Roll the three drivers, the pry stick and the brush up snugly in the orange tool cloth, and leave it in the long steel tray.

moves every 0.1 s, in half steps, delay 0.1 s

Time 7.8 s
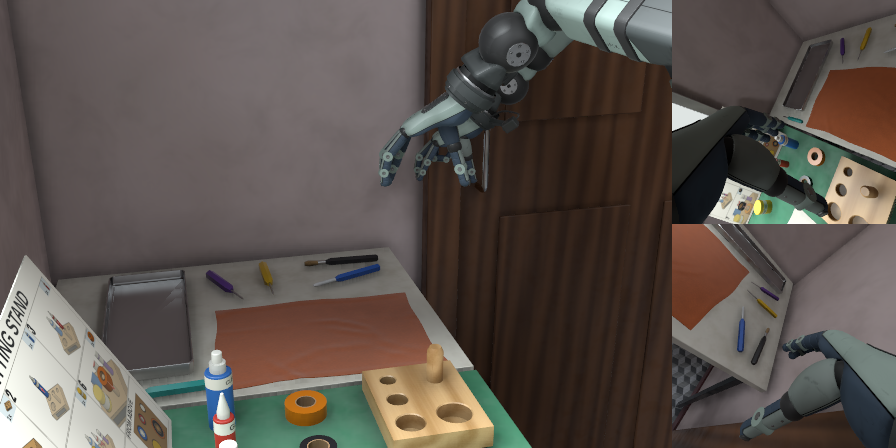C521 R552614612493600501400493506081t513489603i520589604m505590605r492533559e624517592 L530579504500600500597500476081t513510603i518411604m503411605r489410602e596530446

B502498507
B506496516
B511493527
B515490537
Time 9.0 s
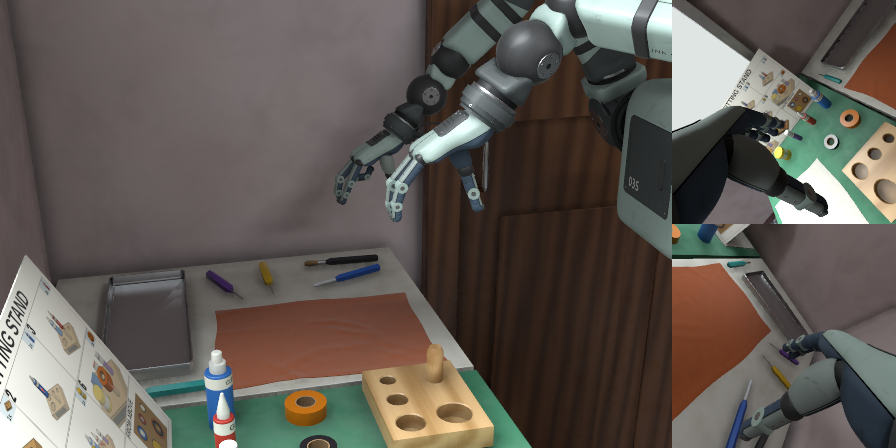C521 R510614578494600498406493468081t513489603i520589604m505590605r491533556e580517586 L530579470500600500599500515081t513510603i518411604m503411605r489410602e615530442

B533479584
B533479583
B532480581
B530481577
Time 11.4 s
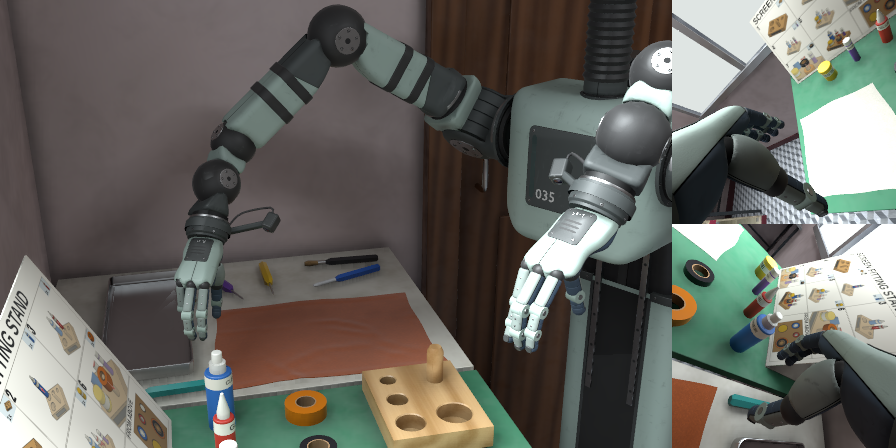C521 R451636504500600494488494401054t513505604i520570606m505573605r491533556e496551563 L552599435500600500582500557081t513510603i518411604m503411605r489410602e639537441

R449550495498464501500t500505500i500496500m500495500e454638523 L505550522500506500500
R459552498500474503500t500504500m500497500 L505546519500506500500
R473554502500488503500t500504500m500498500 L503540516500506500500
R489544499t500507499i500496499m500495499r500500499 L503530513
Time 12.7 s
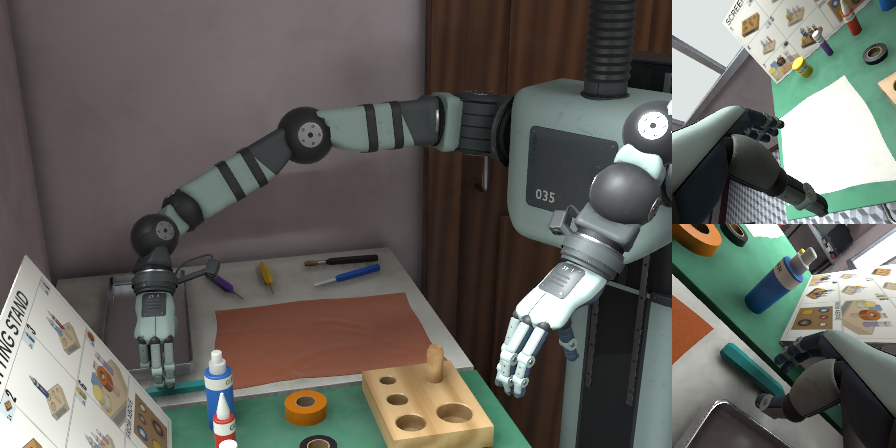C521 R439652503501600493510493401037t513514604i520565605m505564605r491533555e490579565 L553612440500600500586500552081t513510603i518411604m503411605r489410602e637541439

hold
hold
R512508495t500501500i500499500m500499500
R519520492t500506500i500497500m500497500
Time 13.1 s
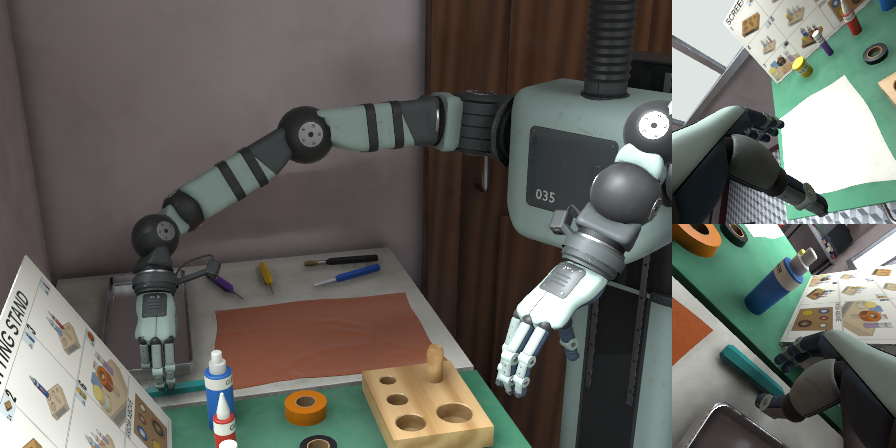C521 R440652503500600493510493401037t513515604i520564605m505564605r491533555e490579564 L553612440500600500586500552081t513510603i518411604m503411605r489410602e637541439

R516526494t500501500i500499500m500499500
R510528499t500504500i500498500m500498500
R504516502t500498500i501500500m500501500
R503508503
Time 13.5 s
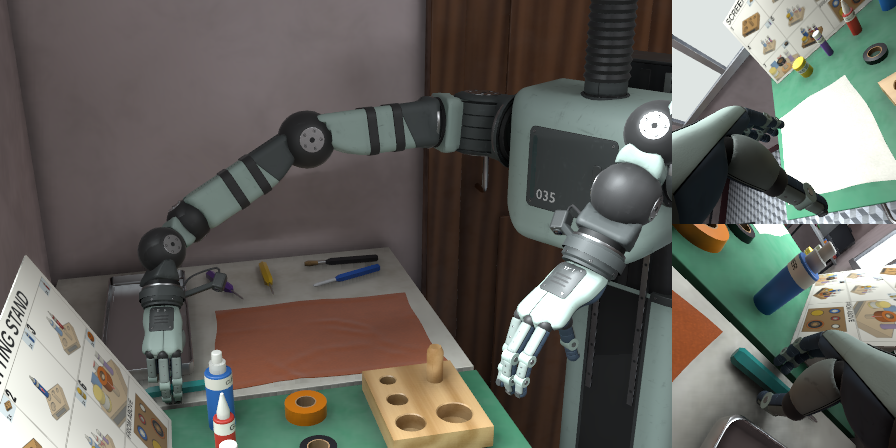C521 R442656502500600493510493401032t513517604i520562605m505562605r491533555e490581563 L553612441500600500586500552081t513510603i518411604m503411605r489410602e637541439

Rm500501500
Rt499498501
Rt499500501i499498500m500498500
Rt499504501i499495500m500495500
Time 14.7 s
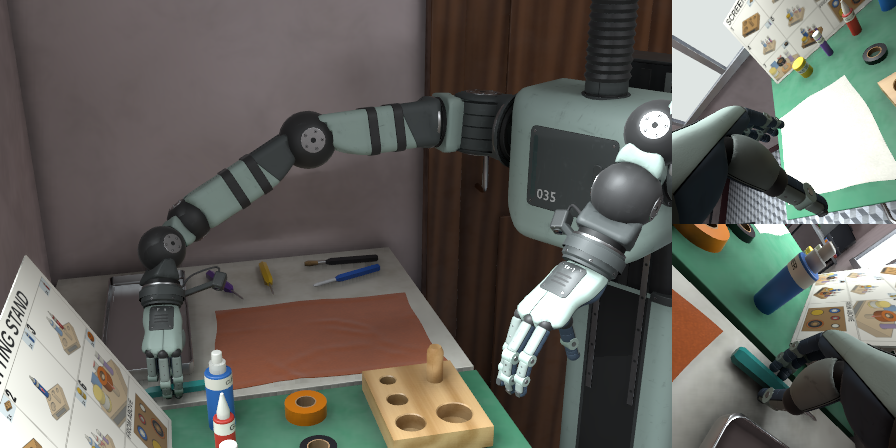C521 R442656502500600494510494401017t513521605i520551605m505552605r491533555e490581563 L553612441500600500586500552081t513510603i518411604m503411605r489410602e637541439

Rt499505499
Rt500508498i500497499m500496498
Rt501514496i499494498m499493497r500500498
Rt501514496
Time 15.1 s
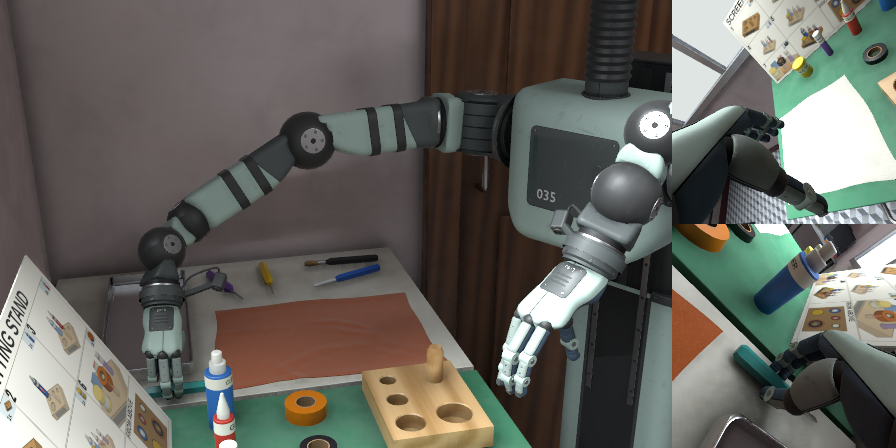C521 R442657502500600493510493401014t513524604i520550605m505551605r491533555e490582563 L553612440500600500586500552081t513510603i518411604m503411605r489410602e637541439

Rr500500497
R504502502
R505480503r500500498
R507454505499502498500r500500498
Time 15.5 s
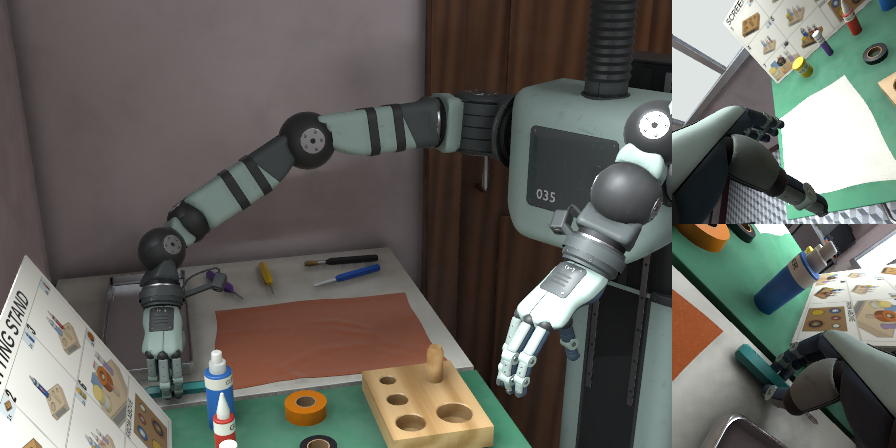C521 R442656502501600493510493401012t513525604i520550605m505551605r491533552e490580563 L553613440500600500586500552081t513510603i518411604m503411605r489410602e637541439

R512438514499510498500
R522442526500520500500t501510497r500501498
R532460541502538499500
R539480553502554499500r500501498
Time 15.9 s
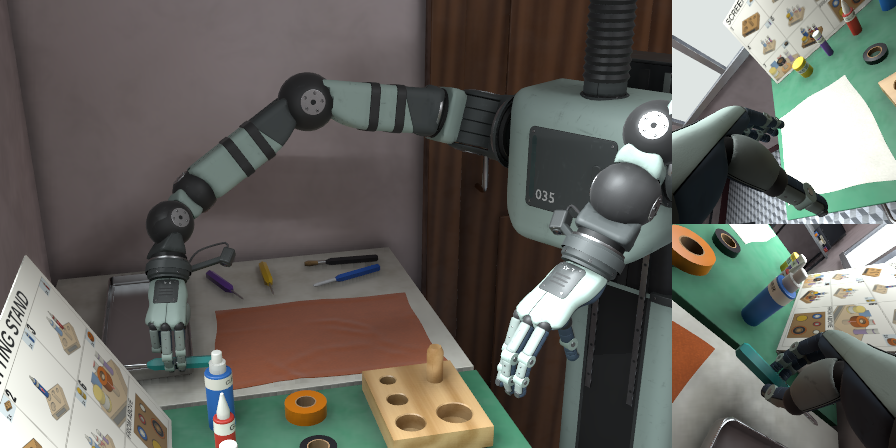C521 R445645507500600493496493400012t513525604i520550605m505551605r491534549e492560566 L553612440500600500586500552081t513510603i518411604m503411605r489410602e637541439

R544494562503560497500t500509498r500501498e531410516
R547500565503560497500e531424513
R547500565503562497500r500501499
R547500565503562497500
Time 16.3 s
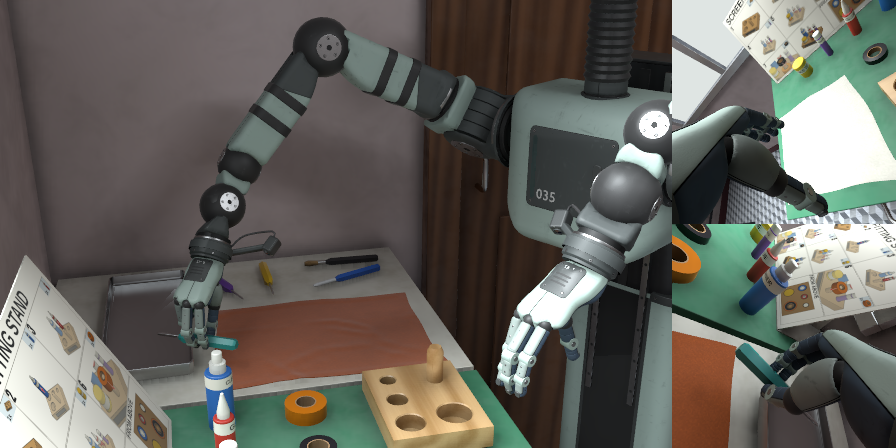C521 R454645520499600495453496412013t513525604i520550605m505550605r491535547e499543570 L553612440500600500586500552081t513510603i518411604m503411605r489410602e637541439

R548500564503562497500t500508498i500496499m500495498
R547500563502560499500t499507498m500496498
R544500562502560499500
R545502564503560497500t499506499i499497499
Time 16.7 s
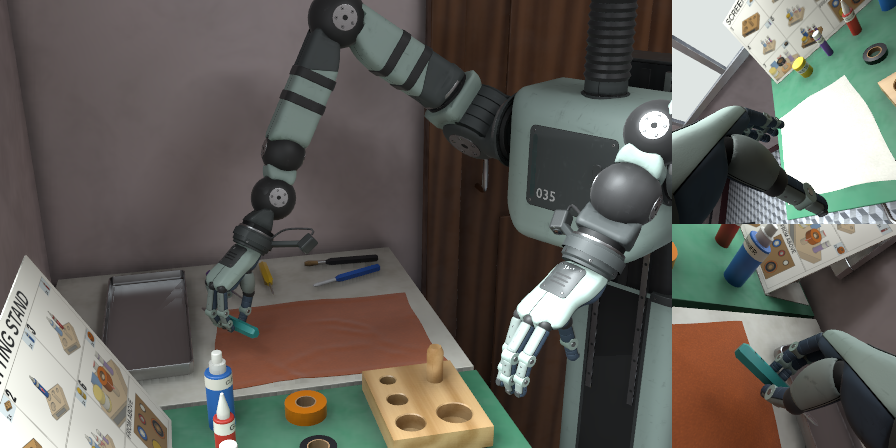C521 R463645533499600497420497440013t513525604i520550605m505551605r491536547e505534572 L553612440500600500586500552081t513510603i518411604m503411605r489410602e637541439

R545500564503562497500t500505499
R544500562503560497500m500496499r500500501
R538500552502552499500i500498499m500497499
R529498538502540499500
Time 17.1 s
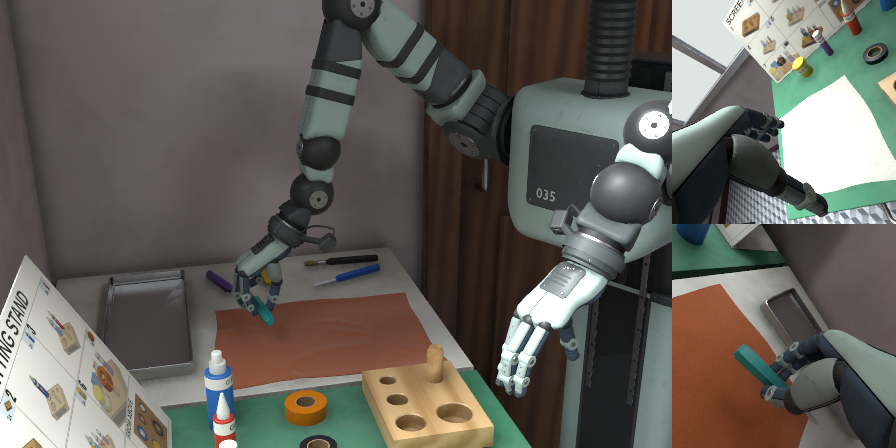C521 R471645546500600499403500477013t513524604i520550605m505551605r491536548e510530566 L553612440500600500586500552081t513510603i518411604m503411605r489410602e637541439

R516498523502522499500t500505499r500500501 L501498502
Rt500504499
Rt500505499r500499501
hold
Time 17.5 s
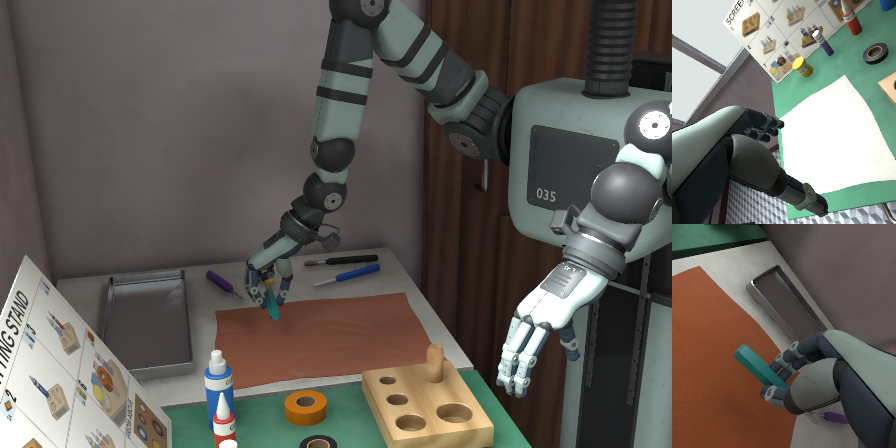C521 R473645549500600500401500487013t513524604i520550605m505551605r491536549e511529563 L553612440500600500586500552081t513510603i518411604m503411605r489410602e637541439

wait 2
R501500502
R500500503t501505499
hold
R500500503
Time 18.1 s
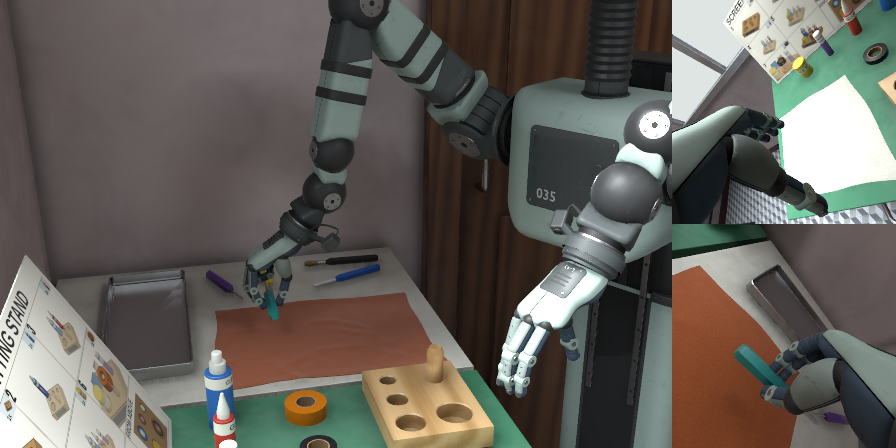C521 R473645549500600500401500487013t513524605i520550605m505551605r491535549e511529563 L553612440500600500586500552081t513510603i518411604m503411605r489410602e637541439

hold
hold
R502498499
R500498497 B500500499
R501498494 B499500497
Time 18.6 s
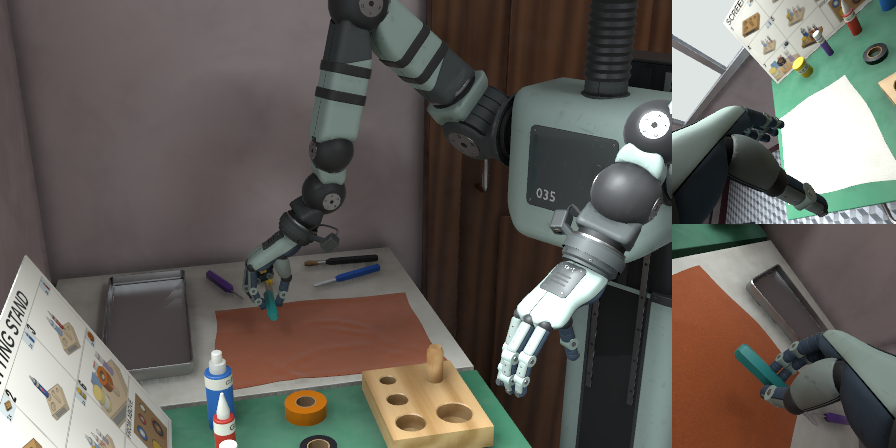C521 R473645548500600500401500487013t513524605i520550605m505551605r491535549e511529563 L553612440500600500586500552081t513510603i518411604m503411605r489410602e637541439

R499500490500498500500 B499501494
R500500487 B498501493
R497498484500496500500 B498501491
R496498480501496502500 B498501490
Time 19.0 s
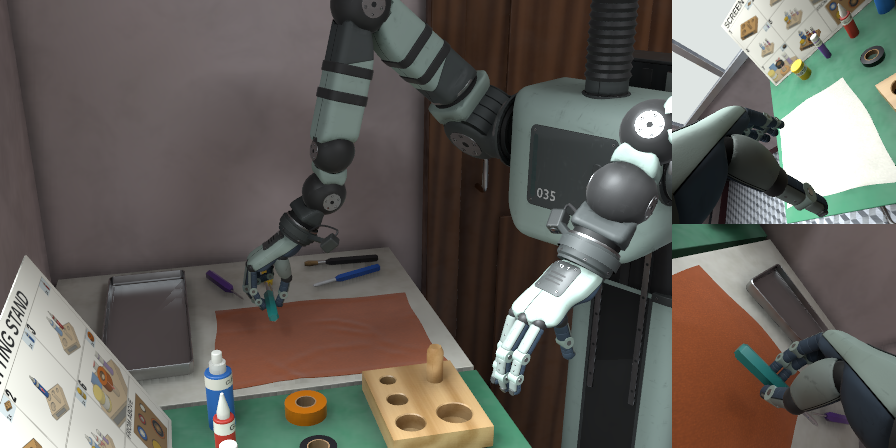C521 R473645548501600500401501487013t513524605i520550605m505551605r491535549e512530563 L552612442500600500587500550081t513510603i518411604m503411605r489410602e635541438

R496498477500494503500 B498502488
R497500474500494500500 B497502486
R494498471500494500500 B497502485
R494498468500494500500 B497502484
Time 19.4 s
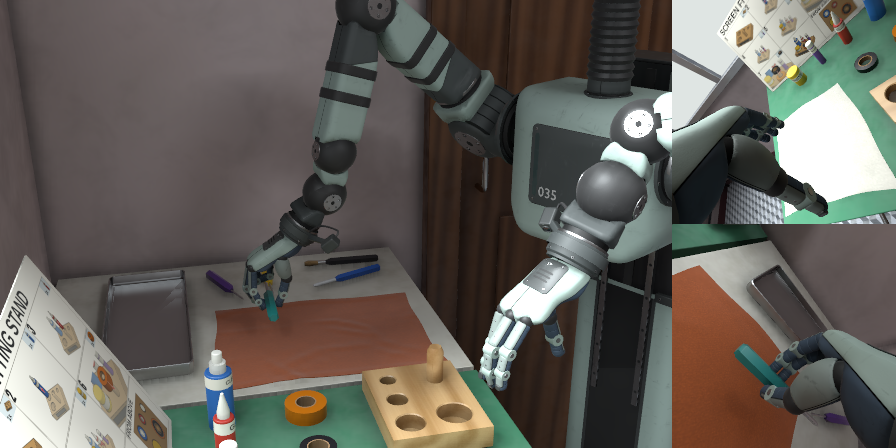C521 R473645548500600500401500487013t513524605i520550605m505551605r491535549e515530564 L549612444500600500588500547081t513510603i518411604m503411605r489410602e632541438

R495498465498492501500 B496502482
R495498463498492501500 B496502480
R494498461500492500500 B496502479
R493498457500492500500 B496502479
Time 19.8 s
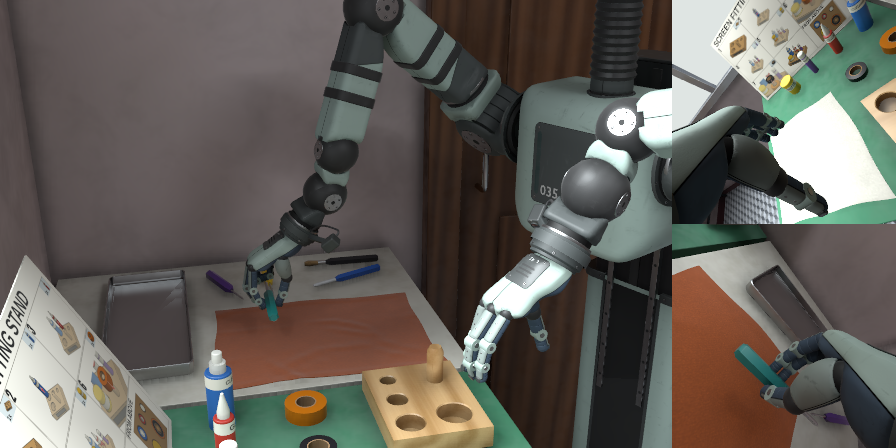C521 R473645548500600500401500487013t513524605i520550605m505551605r491535549e518531566 L545612448500600500591500542081t513510603i518411604m503411605r489410602e627541437

R493498457500490500500 B495503478
R494498455500490500500 B495503477
R493498454500490500500 B495503476
R493498451500490500500 B495503476
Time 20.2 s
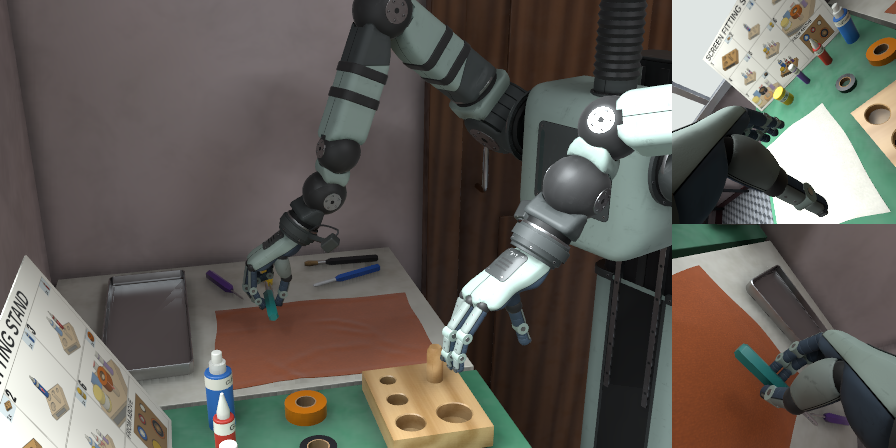C521 R473645548500600500401500487013t513524605i520550605m505551605r491535549e521533568 L540612453500600500593500536081t513510603i518411604m503411605r489410602e622541437

R490498451498490501500 B495503475
R492498450498490501500 B495503475
R492498450500490500500 B495503474
R492498450500490500500 B495503474
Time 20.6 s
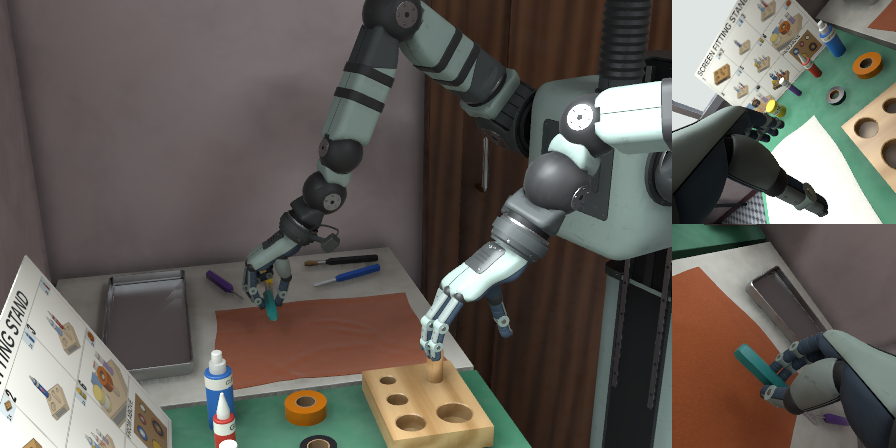C521 R473645548500600500401500487013t513524605i520550605m505551605r491535549e525535570 L535612459500600500596500529081t513510603i518411604m503411605r489410602e616541436

R493498451500490500500 B495503474
R492498452500490500500 B495503475
R492498452498490501500 B495503475
R492498452498490501500 B495503475
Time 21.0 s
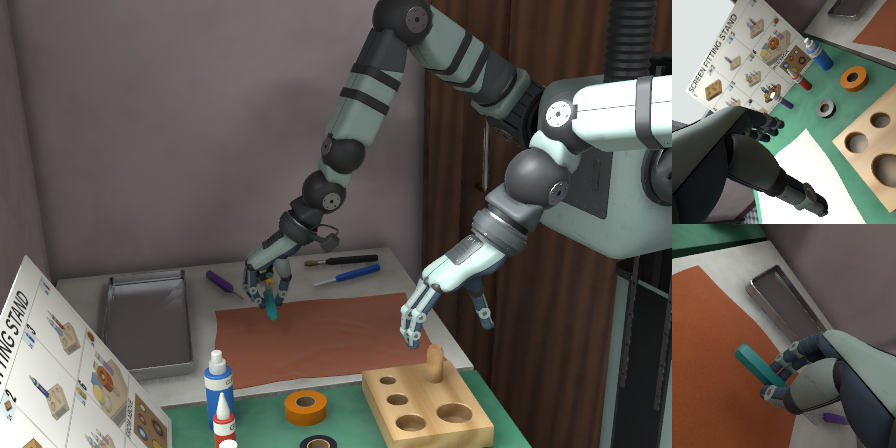C521 R473645548500600500401500487013t513524605i520550605m505551605r491535549e529537572 L531612465500600500598500522081t513510603i518411604m503411605r489410602e610541437

R494498453500490500500t499505498 B495503476
R493498454500490500500 B495503477
R494498455500490500500 B495503477
R494498458500490500500t500508498i499496499m500495497r500501499 B496503478
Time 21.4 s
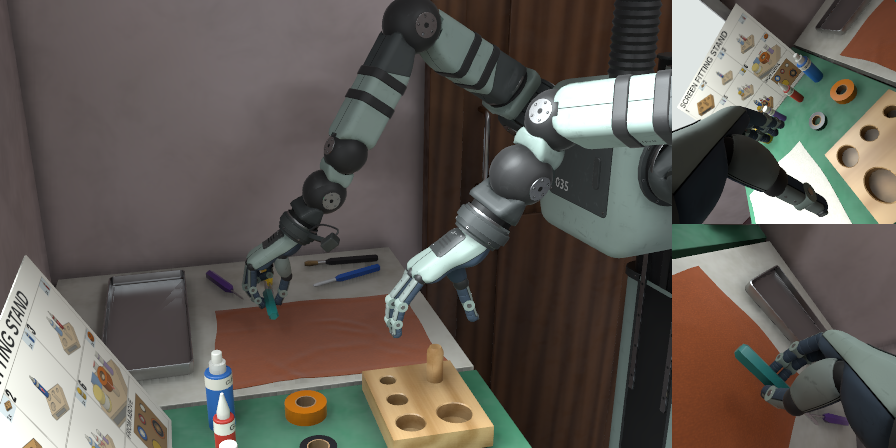C521 R473645548500600500401500487013t513524604i520550605m505551605r491535549e533539573 L527612471500600500599500515081t513510603i518411604m503411605r489410602e604541437

R492498460498492501500t501513497i499494498m500493496 B496502479
R492498462498492501500t501515496i499493498m500492496r500501499 B496502481
R495500465500494500500t501515496r500500499 B496502482
R497498469500494500500t501513496r500500499 B497502483
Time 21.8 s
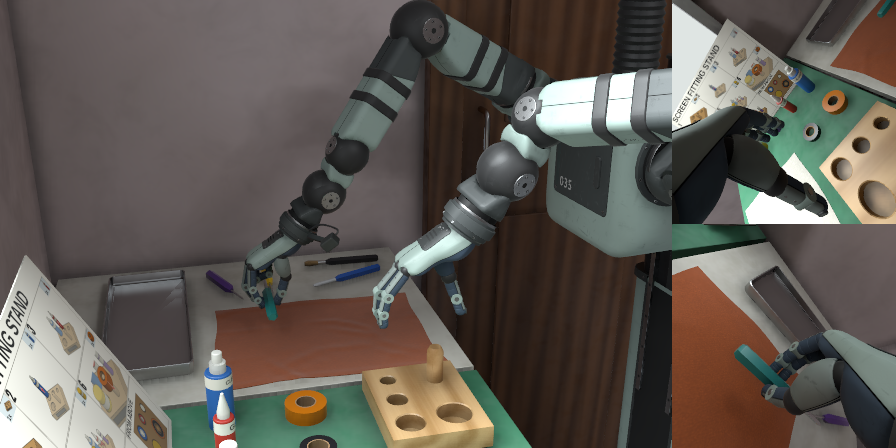C521 R473645548500600500401500487011t513526604i520549605m505550604r491536548e536541575 L525612476500600500600500509081t513510603i518411604m503411605r489410602e599541438

R496498470500494500500t500511497i499494498m500494498 B497502484
R497498474500494500500t500509498i499496498m500495498 B497502486
R496498477500494500500t500507498m500496498 B497502487
R499498480t500506499i499497499 B498501489
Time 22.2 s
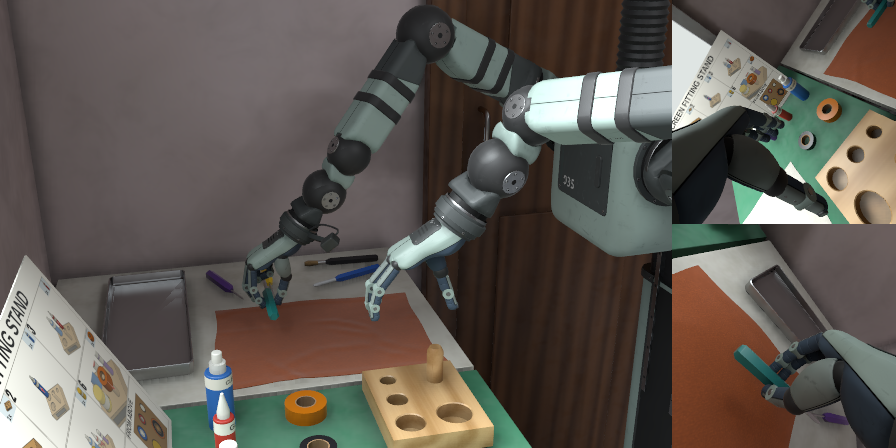C521 R473645548500600500401500487012t513525604i520550605m506550605r491536547e539543575 L523612480500600500600500505081t513510603i518411604m503411605r489410602e596541439

R498498486498496501500t500505499i499498500 B498501491
R498500488t501506498i499497499 B498501493
R498498491500498500500 B499501494
R502498493t501506499i500498499m500497499 B500500496
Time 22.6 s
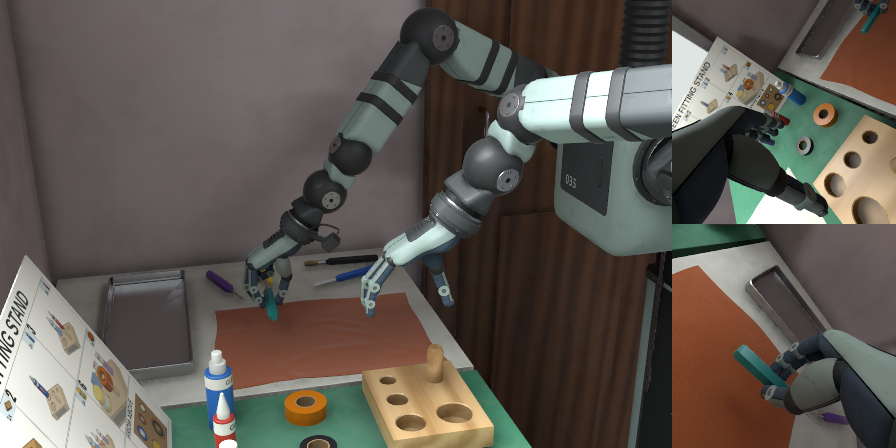C521 R473645548500600500401500487013t513525604i519550605m506550604r491536547e540544576 L522612482500600500600500503081t513510603i518411604m503411605r489410602e594541439

R500498497t500508498i500497499m500496498
Rt501512497i499494499m499494498
hold
Rt500510497
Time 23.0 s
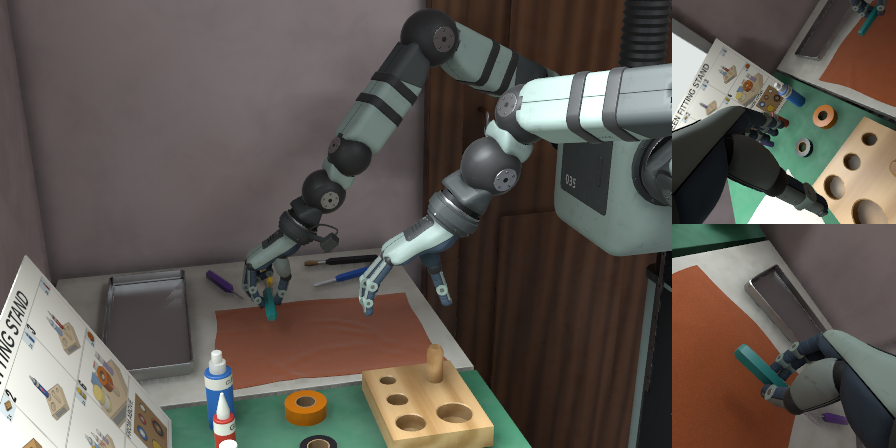C521 R473645548500600500401500487012t513525604i519550605m505550605r491536547e540544576 L522612482500600500600500502081t513510603i518411604m503411605r489410602e594541440

Rt500507498i500496498m500496498
Rt500505499i500497499m500497499
Rt500504499i500498499m500498499r500500501
hold
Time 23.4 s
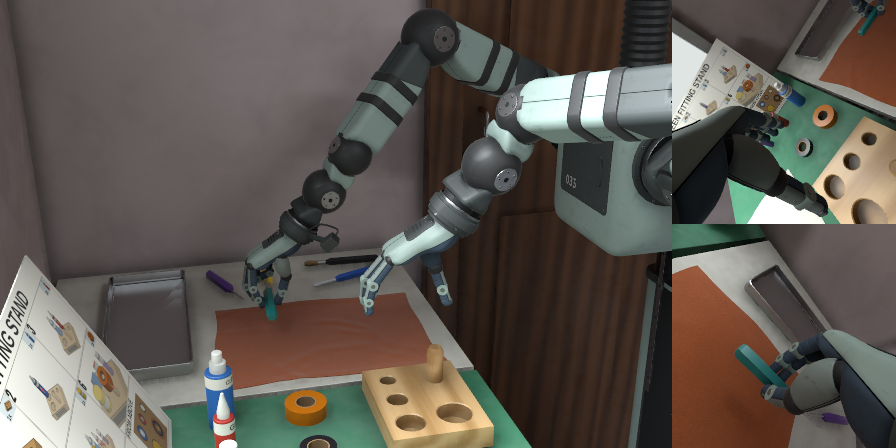C521 R473645548500600500401500487013t513525604i519550605m505550605r491536548e540544576 L522612482500600500600500502081t513510603i518411604m503411605r489410602e594541440

Rt500503499i500498499m500498499r500499502
Rr500499502
Rt500505499
R504500502t500508498i500497499m500496498
